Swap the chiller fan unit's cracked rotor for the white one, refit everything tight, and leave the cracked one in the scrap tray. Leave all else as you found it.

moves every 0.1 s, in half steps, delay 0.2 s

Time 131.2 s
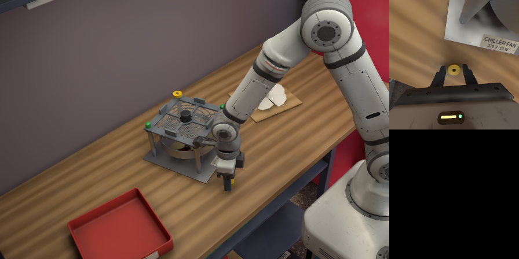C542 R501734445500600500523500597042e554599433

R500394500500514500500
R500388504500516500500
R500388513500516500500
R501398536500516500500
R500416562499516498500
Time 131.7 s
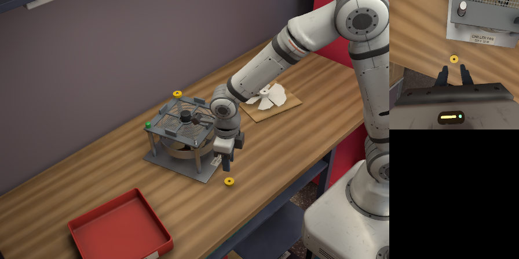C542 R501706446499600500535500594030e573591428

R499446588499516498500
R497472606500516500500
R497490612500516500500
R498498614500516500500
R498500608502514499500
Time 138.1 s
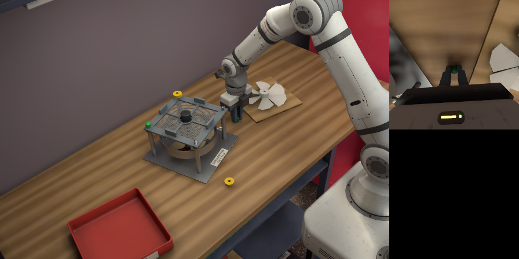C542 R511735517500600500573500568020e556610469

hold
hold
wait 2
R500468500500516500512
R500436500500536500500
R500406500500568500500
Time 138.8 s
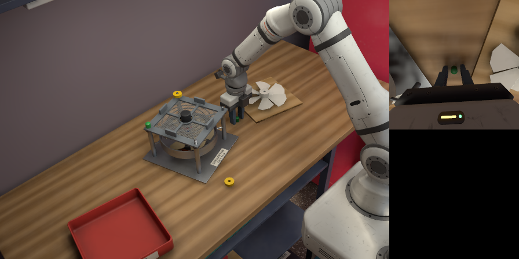C542 R511733517500600500576500565031e557610469

R501394497500594500500
R496388500500608500500
R487388499500610500500
R463400499498610501500
R437416498498610501500
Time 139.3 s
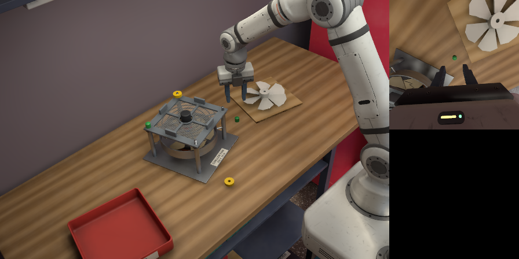C542 R510706517500600500600500490042e565601459

R411446497500612500500
R396472496500612500500
R387492495500612500500
R388498497500610500500
R394502497500604500500
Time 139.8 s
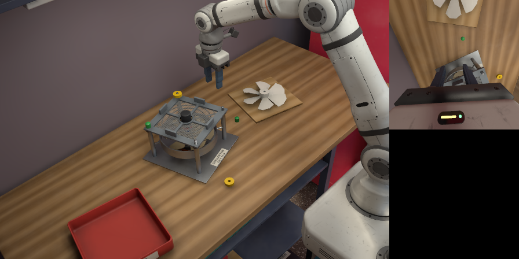C542 R484693516501600500536500407042e555606460

R403502498501594502500
R422502497501576502500
R444500498501556502500
R467500497501534502500
R485500499501518502500
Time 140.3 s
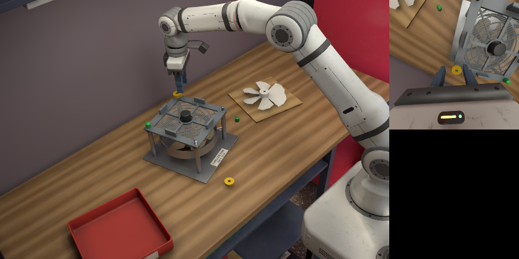C542 R464693515500600500469501405042e540618464

R496500500
hold
hold
hold
R500498500
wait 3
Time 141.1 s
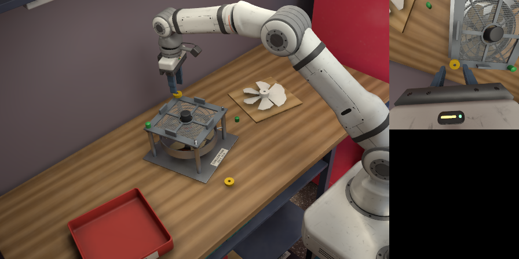C542 R462693515500600501464501407042e539620464

R499516498
R499530498
R499536498
R499530498
R499518498
R499510498
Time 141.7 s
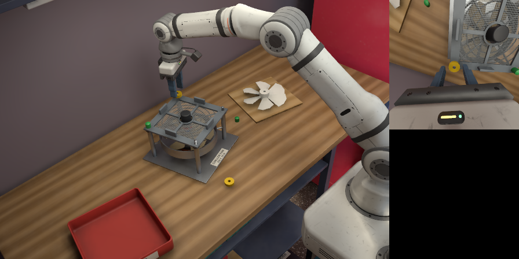C542 R462700515500600501464501407042e538621464

hold
hold
R500500500498500501475
hold
hold
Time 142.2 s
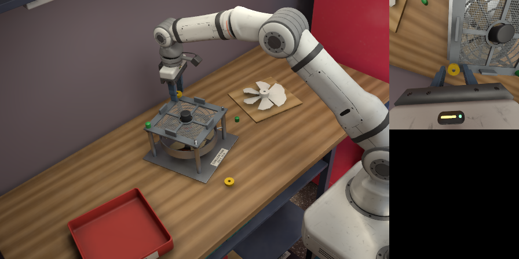C542 R462701515500600500464500407042e537621464

hold
hold
hold
hold
hold
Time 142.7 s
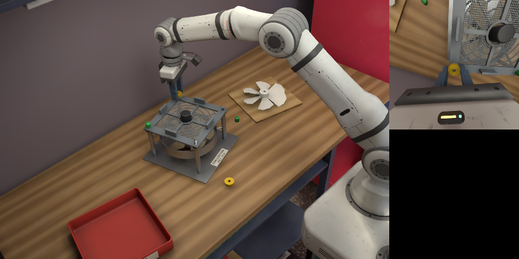C542 R462701515500600500464500407028e537621465

R501498497500454500500
R501498497502408499500
R501498497502386499500
R502498499502384499500
R500498500500384500500
R500498500500384500500
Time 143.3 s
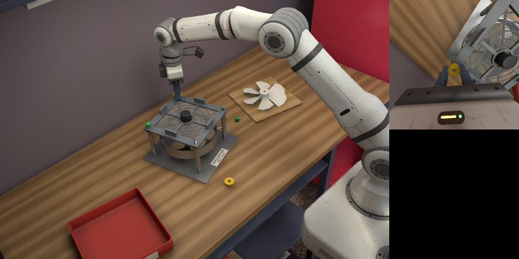C542 R462701515500600500535500406028e537621465

R500498500502384499500
R500498500502384499500
R500498500500384500500
R500498500500384500500
R500498500501384502500
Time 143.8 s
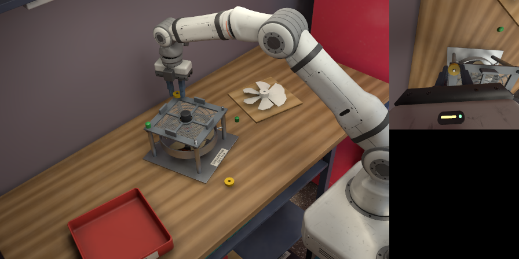C542 R462701515501600500599499483028e537622465

R500498500500386500500
R500498500500386500500
R500498500500384500500
R499498498500384500500
R499498498500384500500
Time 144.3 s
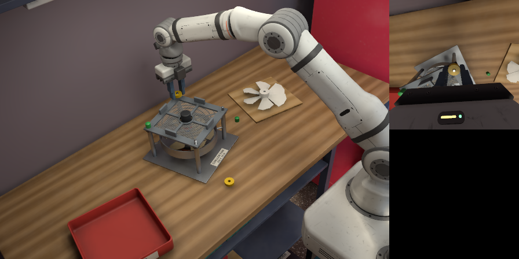C542 R462701515500600500556500583028e537621465

R499498498500384500500
R499498498500384500500
R499498498500386500500
R499498498500386500500
R499498498500384500500
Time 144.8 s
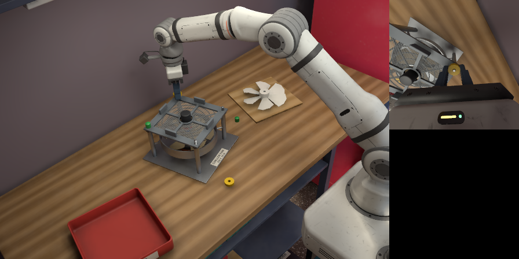C542 R462701515500600500458500591028e537621465

R499498498500384500500
R499498498500384500500
R499498498500384500500
R499498498500384500500
R499498498500386500500
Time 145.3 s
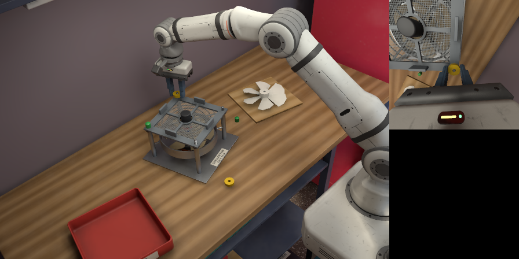C542 R462701515500600500402500519028e537621465

R499498498500386500500
R499498498500392500500
R499498498500430500500
R499498498500472500500
hold
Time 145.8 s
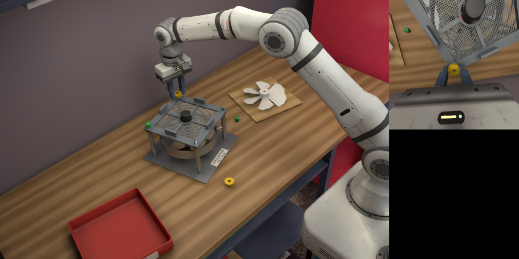C542 R462701515500600500424500435028e537621465

hold
R499498498500500500510
hold
hold
R502500499
R503500501500510500500
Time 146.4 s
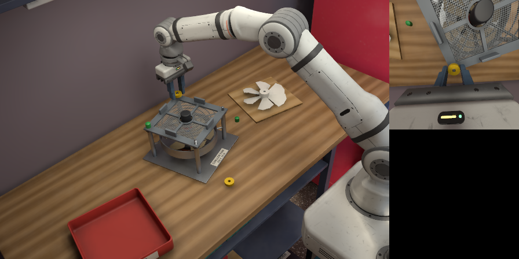C542 R462701515500600500426500432038e537621465

R502500499500548500500
R500500500500588500500
R500500500499610498500
R500500500499614498500
R500500500500616500500
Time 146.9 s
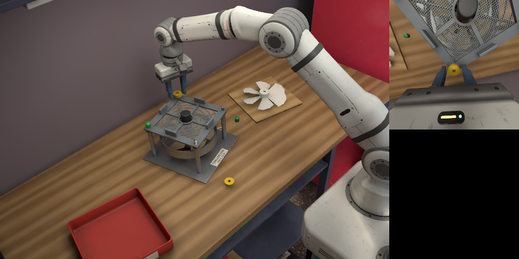C542 R462701515500600500402500479038e537621465

R500500500500616500500
R502498499500616500500
R500500500500614500500
R500500500500614500500
R500500500500616500500
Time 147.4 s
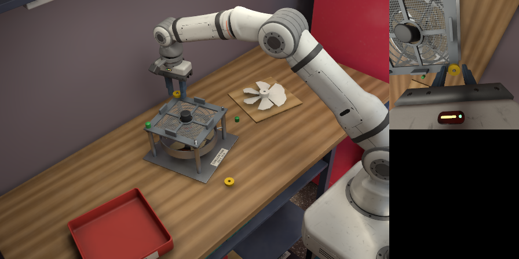C542 R462701515500600500432500573038e537621465

R500498500500616500500
R502498499500616500500
R502500499500616500500
R500500500500614500500
R500500500498614501500
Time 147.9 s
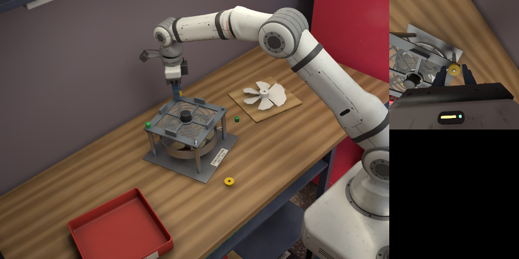C542 R462701515500600500529500596038e537621464

R499500498498616501500
R500500500500616500500
R500498500500614500500
R500498500500614500500
R502498499500616500500
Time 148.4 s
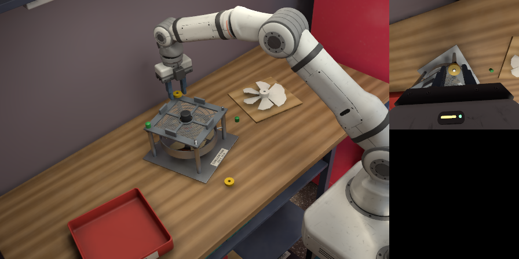C542 R462701515500600500597500524038e537621465

R500500500500616500500
R500500500500608500500
R500500500500570500500
hold
hold
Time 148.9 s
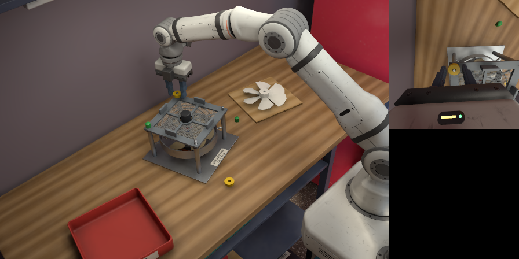C542 R462701515500600500580500440038e537621465

R502500499500500500483
hold
R500498500
hold
hold
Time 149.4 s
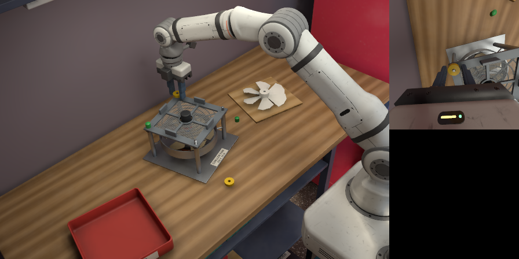C542 R462701515500600500577500436028e537621465

hold
R499498498500492500492
R499498498500454500500
R500498500500412500500
R500498500500390500500
R500498500500386500500
